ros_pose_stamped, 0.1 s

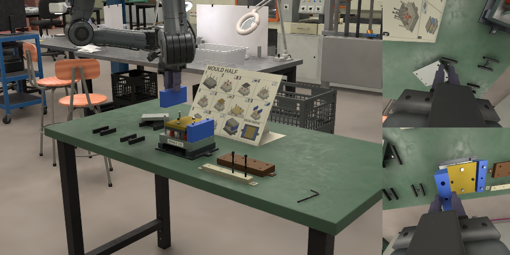R 193 -7 230, 0 0 -100, 28 -96 0, 28. L 301 200 170, 0 0 -100, -94 -34 0, 14. Base. Camera -747 -1575 622, 52 80 -29, 84 -55 -2
right_pose: {position: {x: 0.1932, y: -0.0066, z: 0.2300}, orientation: {x: 0.990, y: 0.140, z: -0.001, w: 0.000}}
right_gripper: {position: 0.0276}
left_pose: {position: {x: 0.3005, y: 0.2002, z: 0.1699}, orientation: {x: -0.819, y: 0.574, z: 0.001, w: 0.001}}
left_gripper: {position: 0.0136}
base: {forward: 0.0000, left: 0.0000, turn_left: 0.000}

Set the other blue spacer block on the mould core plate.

right_pose: {position: {x: 0.1923, y: 0.0004, z: 0.2140}, orientation: {x: 0.992, y: 0.127, z: -0.001, w: 0.000}}
right_gripper: {position: 0.0176}
left_pose: {position: {x: 0.3005, y: 0.1999, z: 0.1699}, orientation: {x: -0.819, y: 0.574, z: 0.001, w: 0.000}}
